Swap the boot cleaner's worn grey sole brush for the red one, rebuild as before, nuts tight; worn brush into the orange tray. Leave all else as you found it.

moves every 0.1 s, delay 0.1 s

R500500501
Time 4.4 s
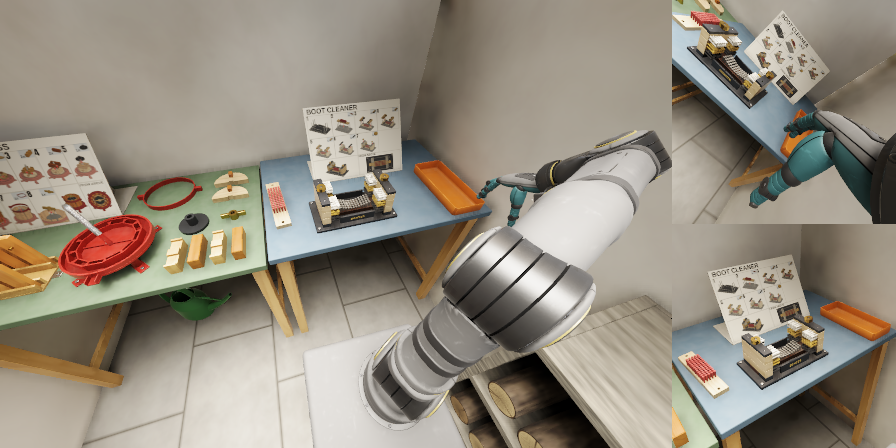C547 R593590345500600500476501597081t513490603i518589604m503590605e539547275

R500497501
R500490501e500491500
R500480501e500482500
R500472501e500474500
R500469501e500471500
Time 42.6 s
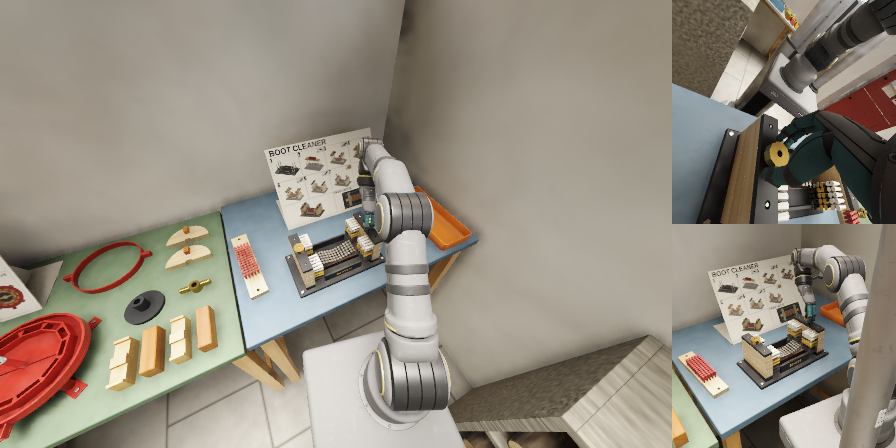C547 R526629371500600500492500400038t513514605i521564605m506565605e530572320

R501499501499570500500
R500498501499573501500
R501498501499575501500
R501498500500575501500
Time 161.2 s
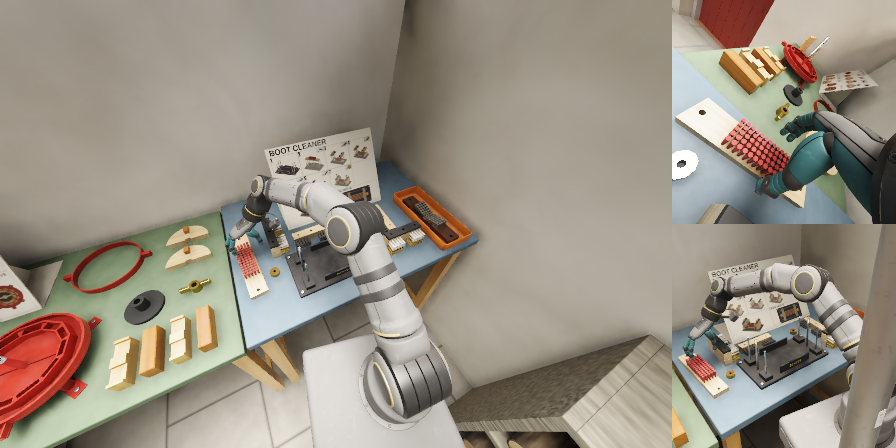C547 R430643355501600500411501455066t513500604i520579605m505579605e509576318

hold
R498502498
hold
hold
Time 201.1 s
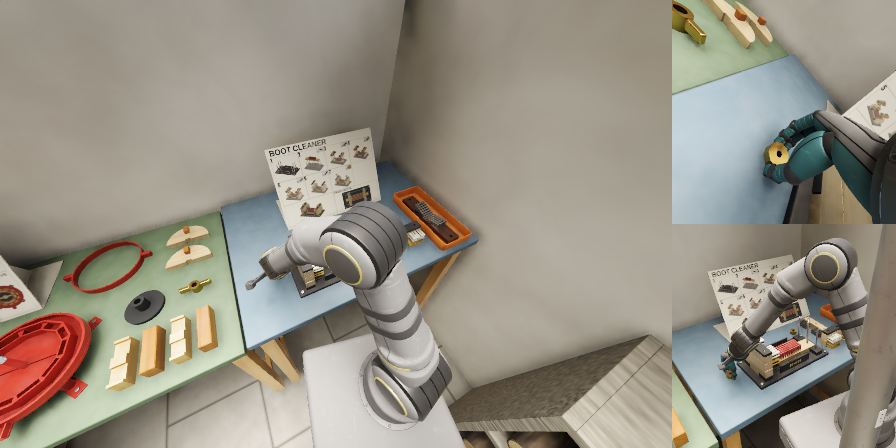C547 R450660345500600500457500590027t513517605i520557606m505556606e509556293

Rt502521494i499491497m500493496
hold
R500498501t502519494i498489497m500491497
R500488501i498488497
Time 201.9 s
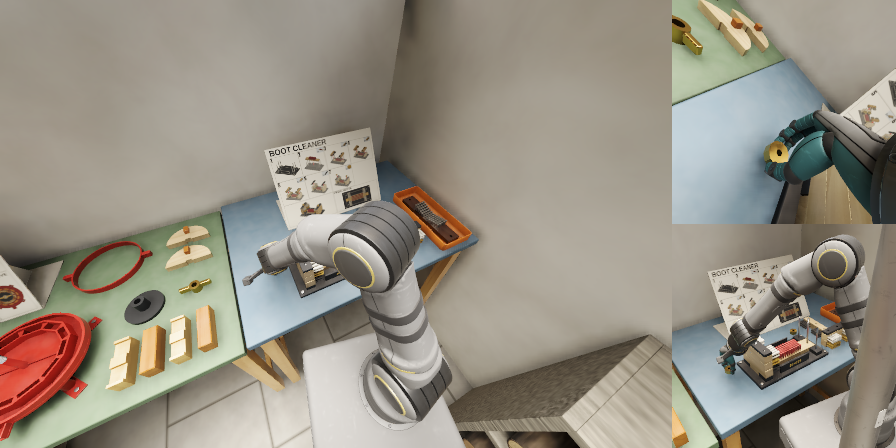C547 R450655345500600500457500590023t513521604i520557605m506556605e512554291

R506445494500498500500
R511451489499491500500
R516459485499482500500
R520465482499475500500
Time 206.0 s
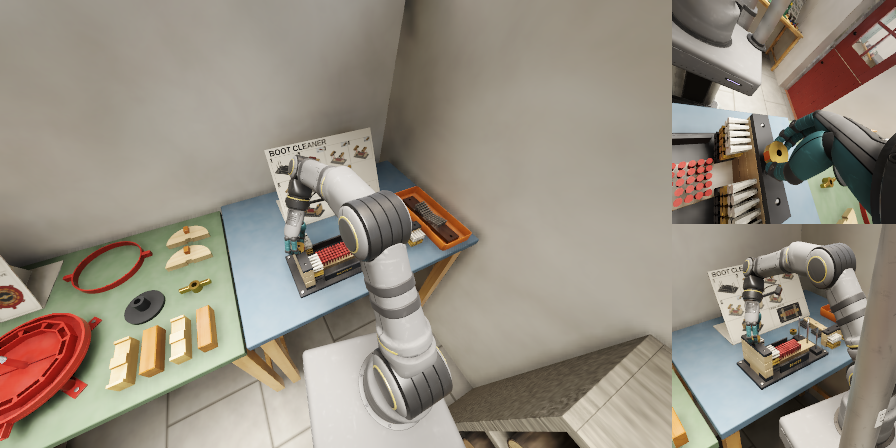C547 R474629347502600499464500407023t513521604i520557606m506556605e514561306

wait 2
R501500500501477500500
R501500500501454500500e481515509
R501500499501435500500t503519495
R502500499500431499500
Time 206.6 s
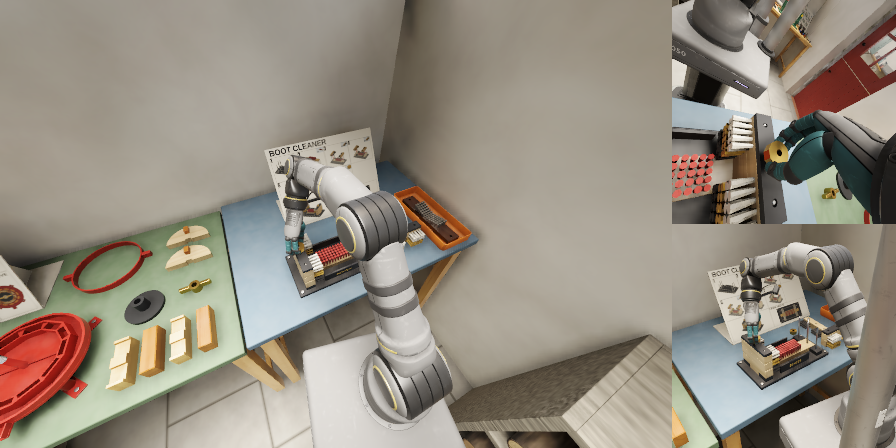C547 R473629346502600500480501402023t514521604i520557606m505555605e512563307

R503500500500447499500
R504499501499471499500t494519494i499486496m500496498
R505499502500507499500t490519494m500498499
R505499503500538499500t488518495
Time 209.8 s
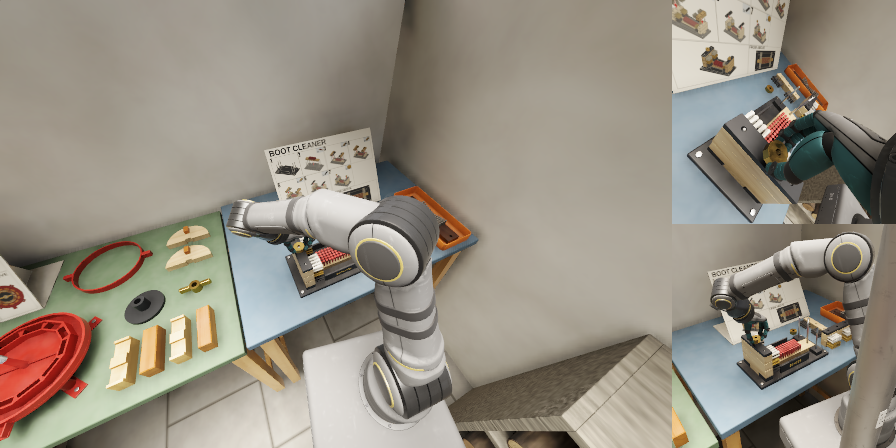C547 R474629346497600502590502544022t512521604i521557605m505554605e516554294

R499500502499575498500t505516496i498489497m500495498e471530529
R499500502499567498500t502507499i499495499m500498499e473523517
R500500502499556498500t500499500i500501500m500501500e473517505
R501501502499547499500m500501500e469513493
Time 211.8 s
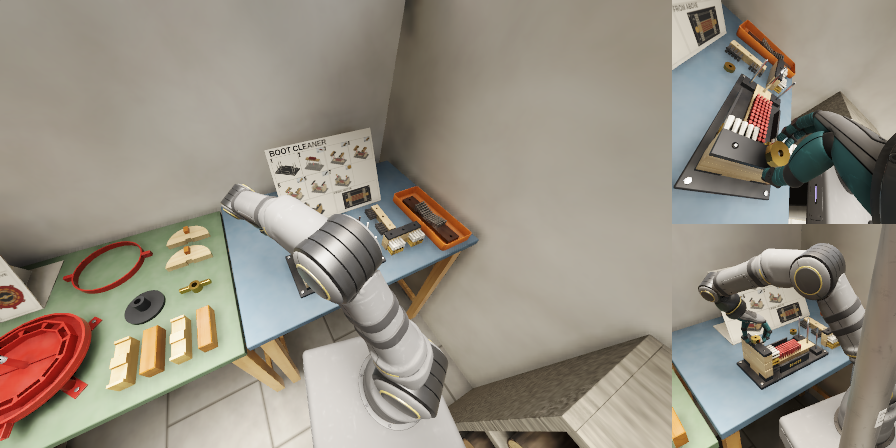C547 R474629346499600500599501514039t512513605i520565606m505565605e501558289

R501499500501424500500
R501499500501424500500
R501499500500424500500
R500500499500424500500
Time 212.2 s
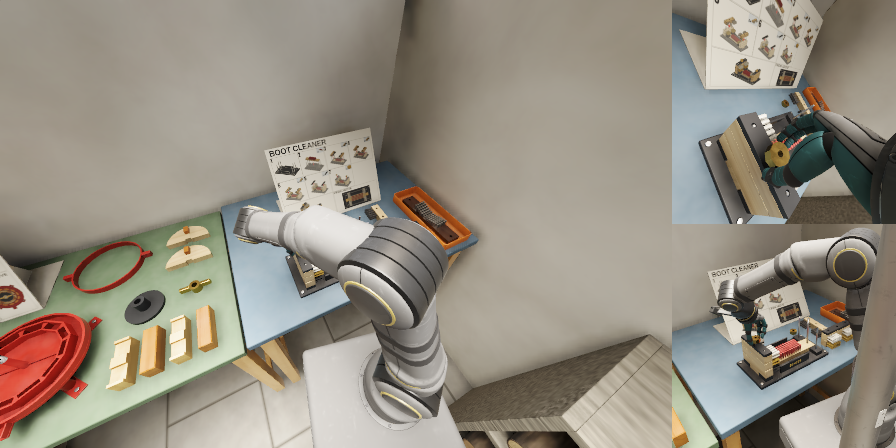C547 R474629347500600500558500581039t512513605i520565606m505565605e514550280

R500500499500427501500
R501499499500430501500
R501498500501436501500e533499490
R501497502502442502500
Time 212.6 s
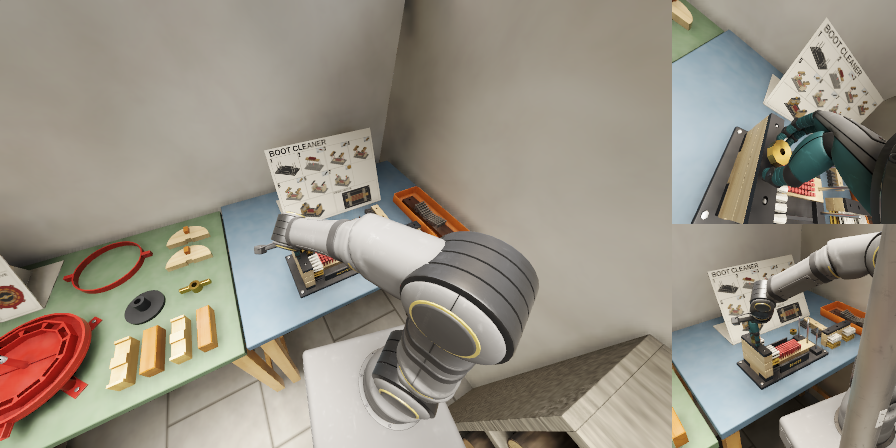C547 R474630346501600498484502599039t512513605i520565606m505565605e529547273

R501498503502447502500e527503511
R501498504501449502500
R501498503501448501500e530507532
R500499502501445501500
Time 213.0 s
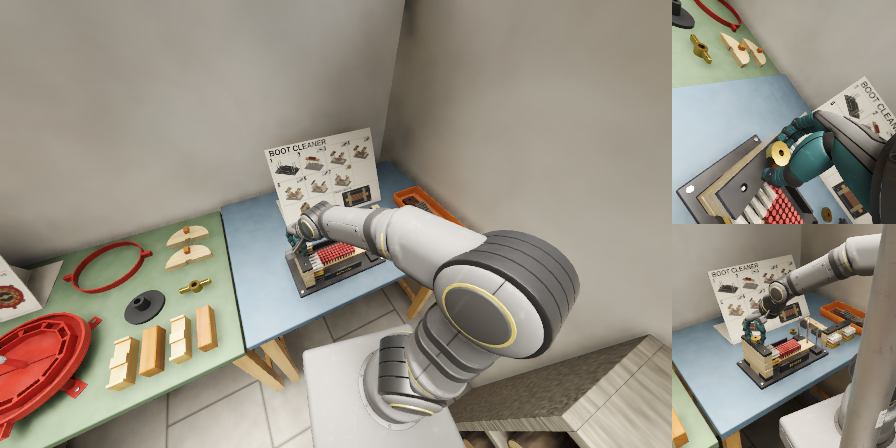C547 R474629346501600499433501574039t512513605i520565606m505565605e537547274

R500500502501439501500
R500502501500433501500
R501504501499428500500
R501505500499426500500
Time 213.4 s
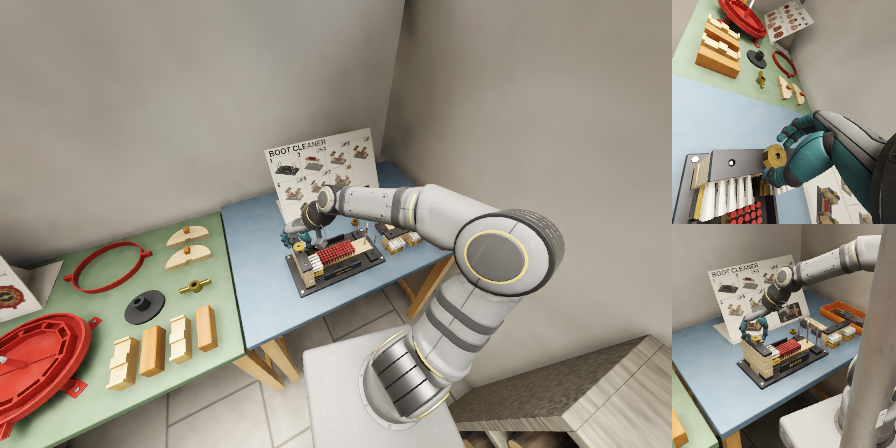C547 R473627346500600500402500519039t512513605i520565606m505565605e549552288

R501505500500425500500
R501504500500424500500
R501503501500424500500
R501502501500424500500t500502500i500498500m500499500
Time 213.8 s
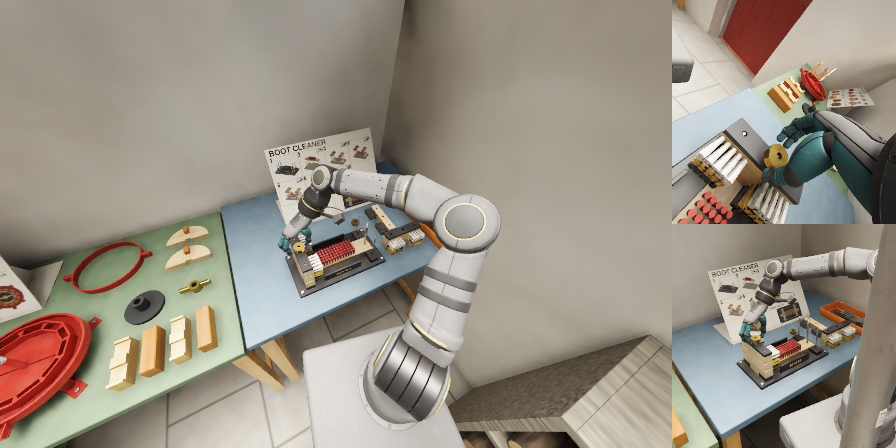C547 R473628346500600500418500443039t512513605i520565606m505565605e553567311

R501501501500425500500t500506500i500494500m500495500e447535537
R501500500500425500500
R501499500500425499500t500505500i500494500m500495500
R501498500501428500500t500505500i500494500m500495500e449512508
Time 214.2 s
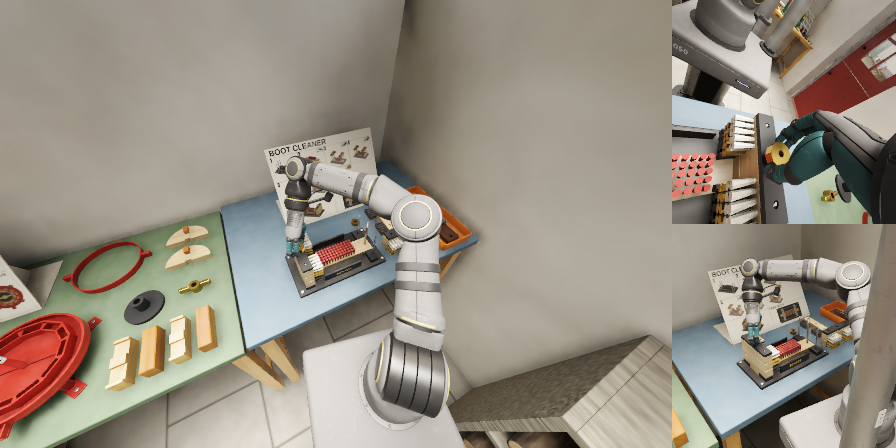C547 R474629346499600500484500401030t512518605i520560606m505561605e540579325

R501498499501446500500t500500499i500494500m500495500
R500497499i500498500m500495500
Rt499508498i500497499m500498499
Rt500517497i499494498m500497498
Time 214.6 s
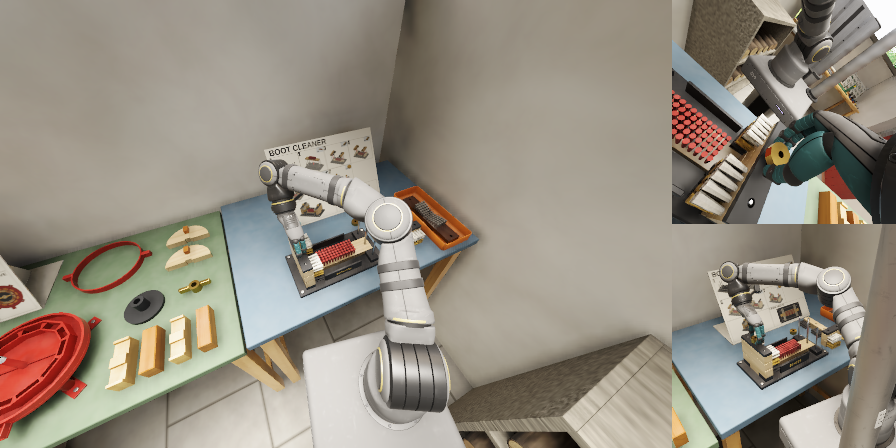C547 R474629346500600500538500407027t513517604i520556606m505556606e527583327

Rt501517497i499493498
R501498500500499500500m500496498
Rt502517496i499491497m500494498
Rt502518495
R501498499500501500500t502520494i498490497m500493497
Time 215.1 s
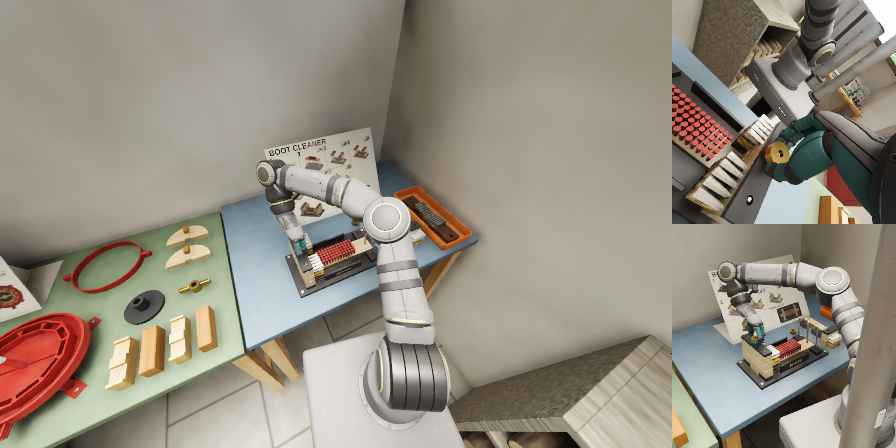C547 R474629346500600500540500408024t512520604i520556606m505556605e526583327

R501498499500518500500
R501498499500540500500e524491497
R501498499500559500500t503520494
R501498500500570500500
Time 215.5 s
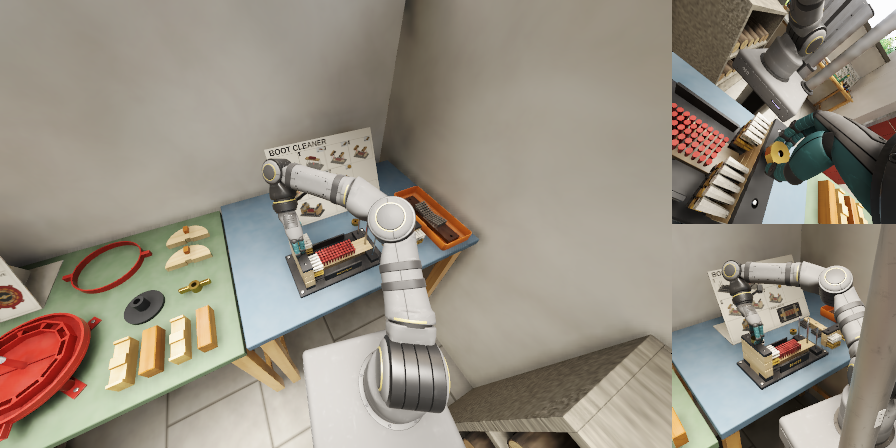C547 R474629346500600501520501402024t512520604i520556605m506556604e529582326

R501498500499575500500e552473477
R501498500499576500500
R501498499499577500500
R501498499499577500500
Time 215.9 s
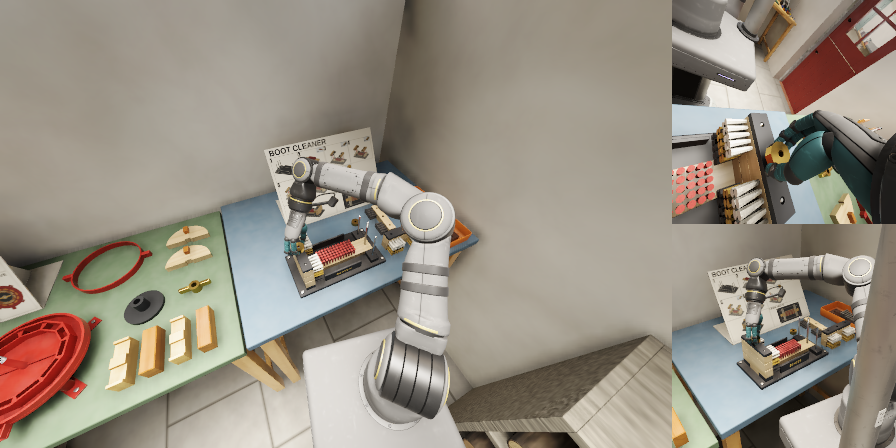C547 R474629346501600501446502416024t512520604i520556605m506556604e543575321

R501498499499577501500e526453439
R501498500499577501500
R501497500499577501500
R502497500500577501500
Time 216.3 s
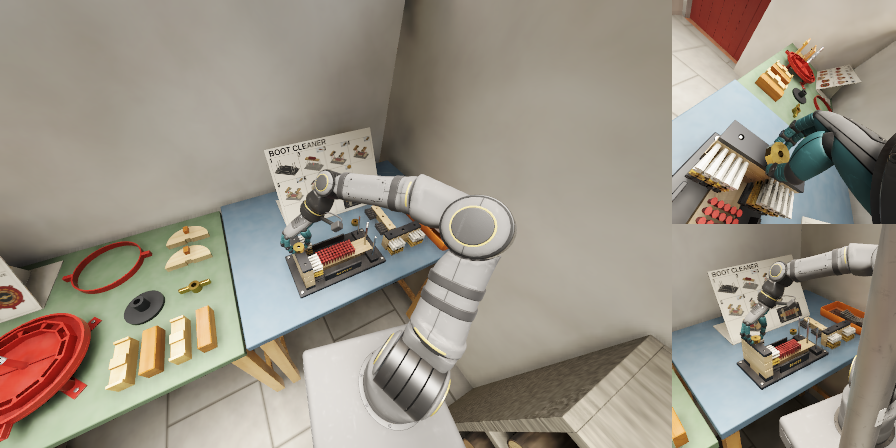C547 R474629346501600500402501480024t511520604i520556605m506557605e553562305

R502499500500572500500t506520494i499489497e462462424
R502502500500565499500e461474438
R502504500499558499500
R502504499499554500500
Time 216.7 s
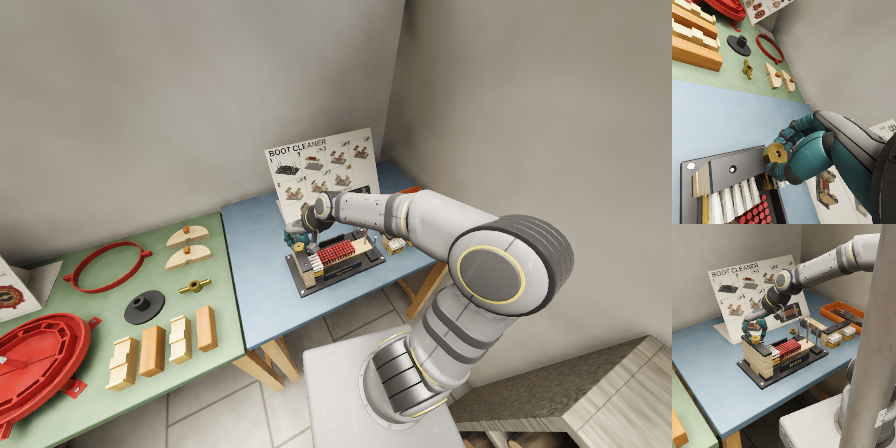C547 R474628346501600500411500545023t512521604i520557606m506557605e545549282

R501504499499552500500
R501504498499551500500
R501504499500555500500
R500503499501561500500
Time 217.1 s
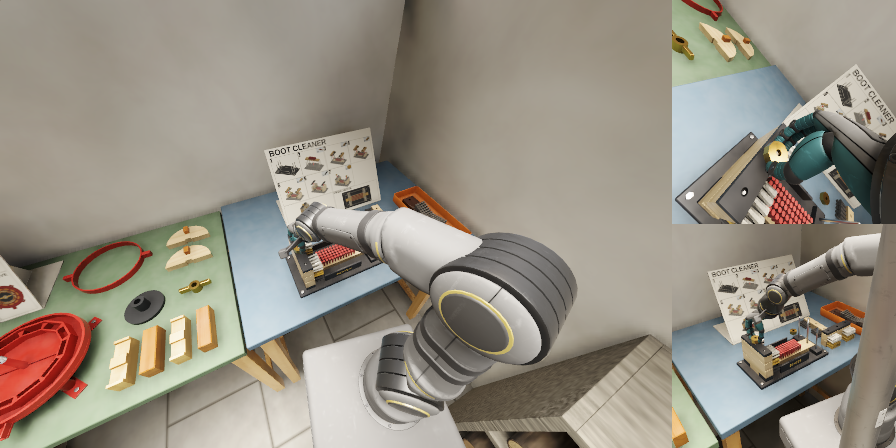C547 R474628346500600498454502589023t513522604i521558606m506558604e536547272

R500503500501568499500t504517495i497486495m499491497
R500502500502572499500
R500502501501575499500
R500502500501576499500e442514521
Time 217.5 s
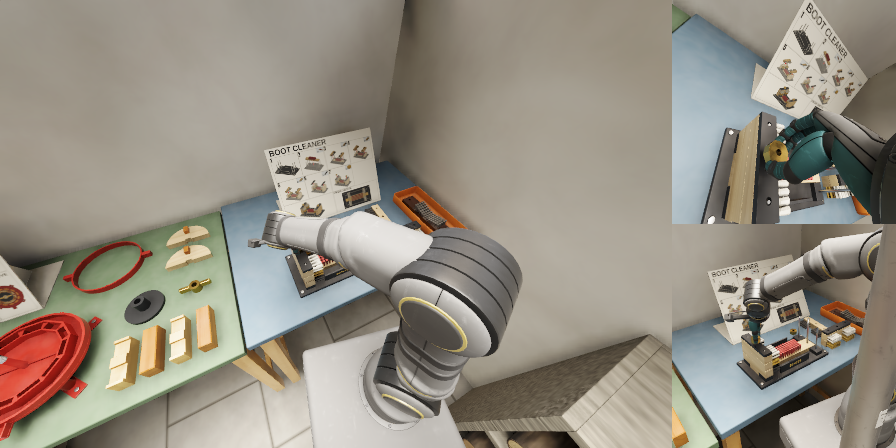C547 R474628346499600498522502597023t514521604i520558605m505556604e526547274

R500502500501576499500i498487497m500494499
R500502500500576498500
R500502500500576498500
R500502500500576499500
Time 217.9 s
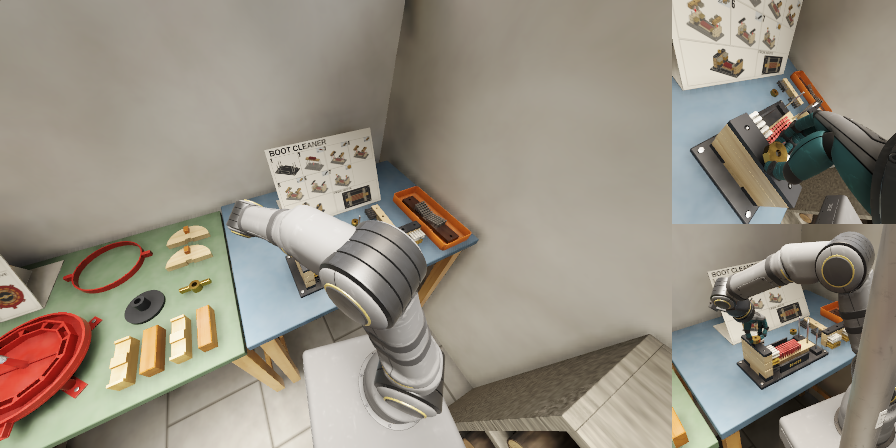C547 R474628346499600500580501560023t514521604i520557605m505555605e510552281

R500502500500576499500
R501502501499576499500t501517495i499489497m500495498
R501502501499576499500t501508498i500495499m500498499
R501502501499575499500t501500500i500501500m500501500
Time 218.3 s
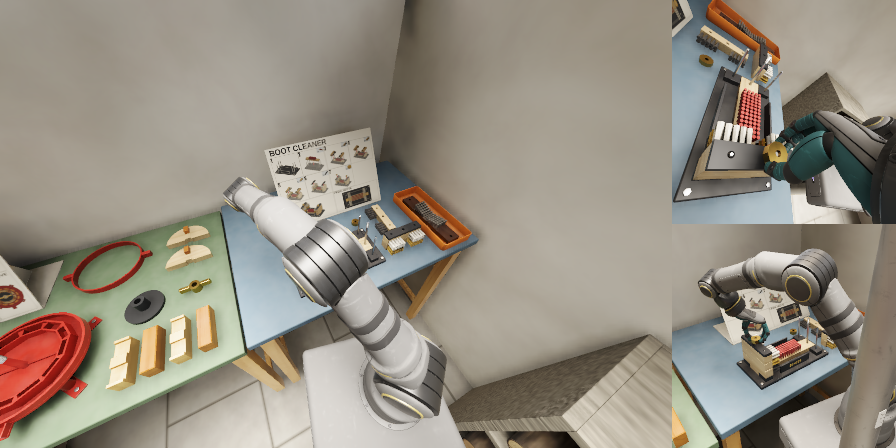C547 R474629346499600501597501474023t514520604i520557606m505555605e497561290

R501501501499560499500t501499500
R501501501499538500500t501499500i499502500m500502500
Rt501499500i499503500m500502500
Rt501498500i500504500m500504500
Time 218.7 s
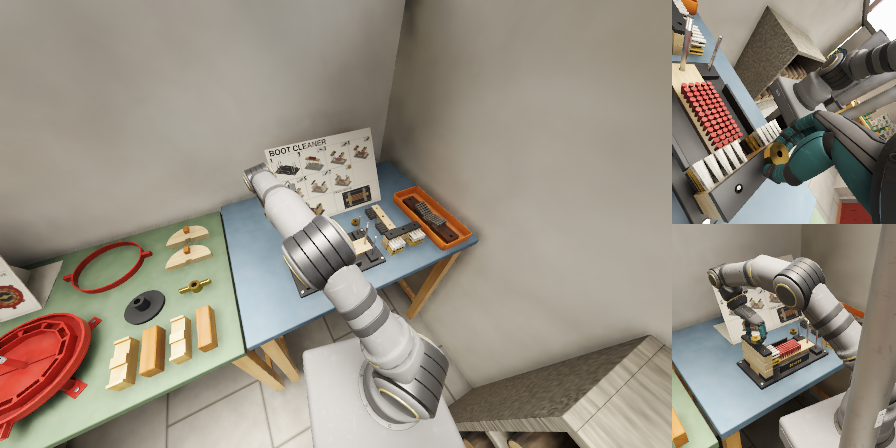C547 R474629346500600501565501424028t514517604i519559606m505557605e494567298

Rt500495500i500506500m500507500
Rt499496500
Rt499498500
Rt499500500i501501500
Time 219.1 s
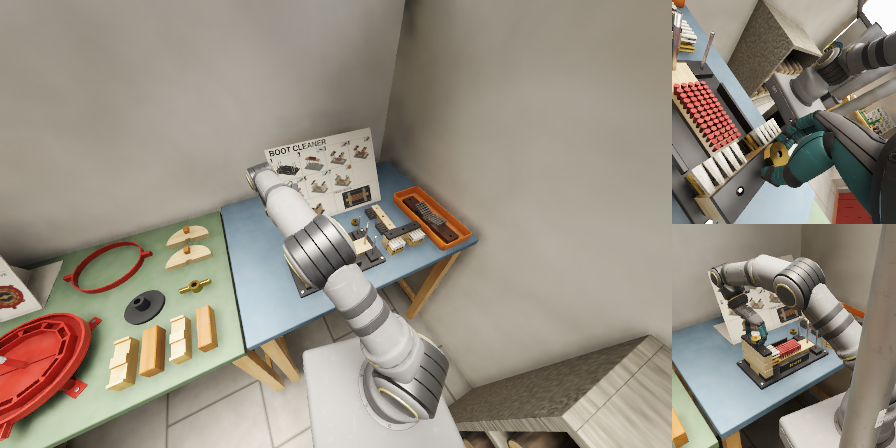C547 R474629346500600501563501422038t514513604i519565606m505564605e495567299

R501500501500484500500m501501501
R501500501500462500500
R501500500500442500500
R501499500500431500500
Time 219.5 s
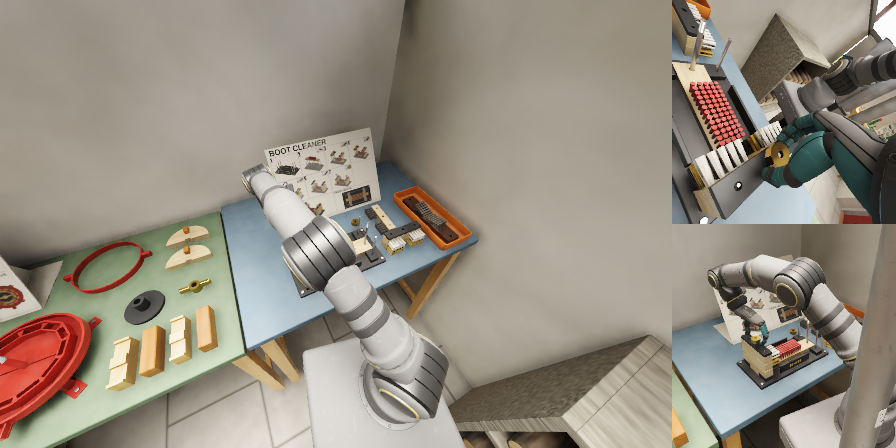C547 R474629346500600501572501430039t513513604i520565606m505565605e494567297

R501499500500427500500
R501499500500425500500
R500499500500424500500
R500499500501423500500
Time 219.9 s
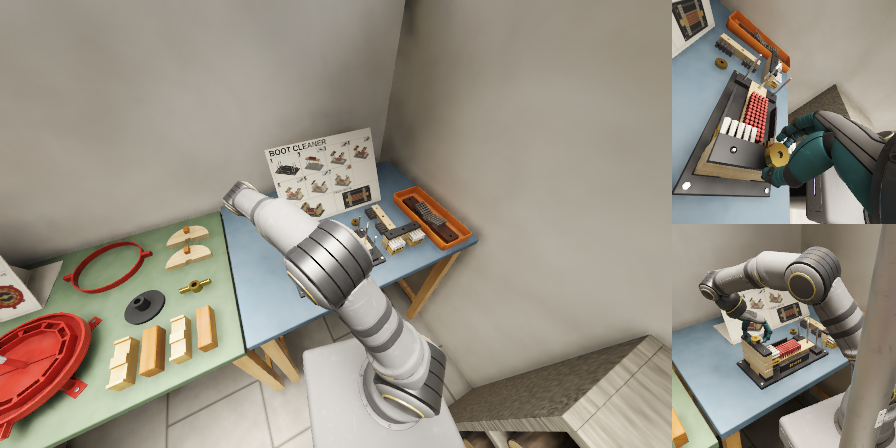C547 R474629346499600500600501506039t513514604i520565606m506565606e498560288

R500499500501423500500
R500499499501423500500
R500500499501424500500
R500500499501424500500
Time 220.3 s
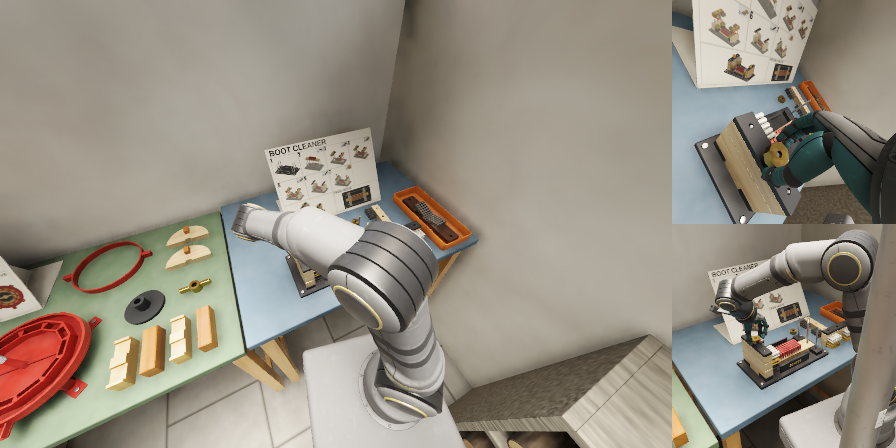C547 R474629347499600499564501577039t513514604i520565606m506565606e512551279

R500500499501426500500
R501499499500428501500
R501499499500432501500e540498492
R501498501501438501500e536501501
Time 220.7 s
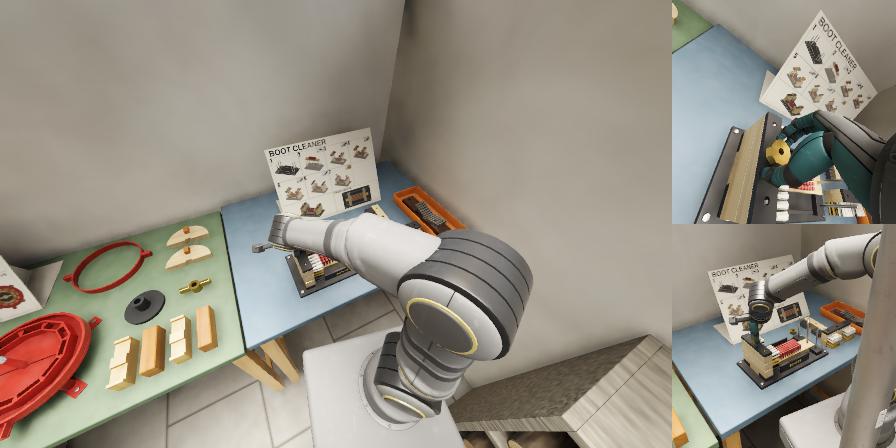C547 R474629346501600499500501600039t513514604i520565606m506565606e528547273

R500498502502443502500
R501497503502445502500e538507525
R501498503501444502500
R500499502500441501500e557526559
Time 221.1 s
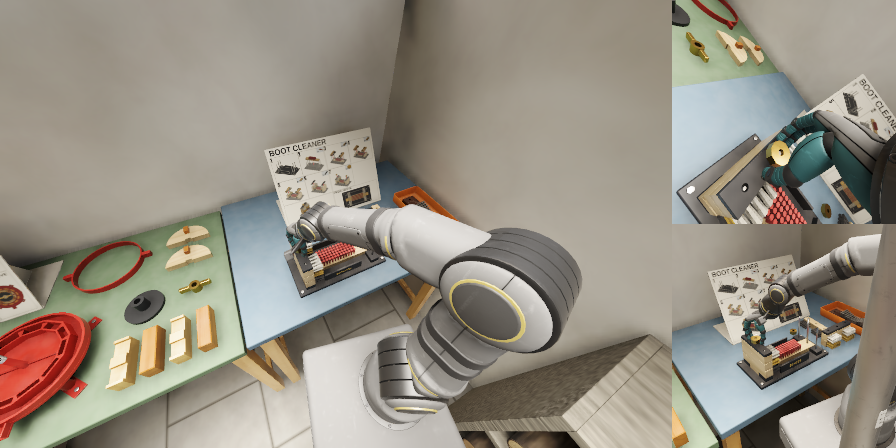C547 R474628346500600500435500576039t513514604i520565606m506565606e539547275

R500503501500435500500
R500506500499430500500
R501507500499426500500
R501506500499424500500
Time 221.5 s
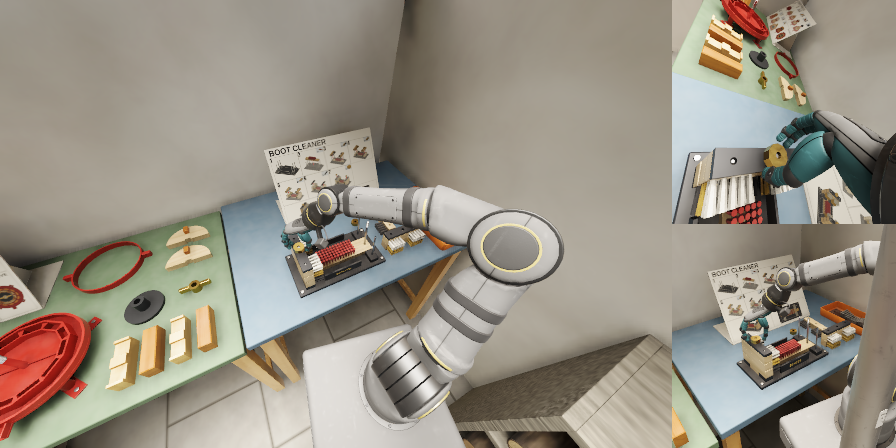C547 R474628346500600500402500518039t513514604i520565606m506565606e557557294

R501504501500424500500
R501503501500424500500
R500501501500424501500
R500500500500424500500t500503500i500496500m500496500
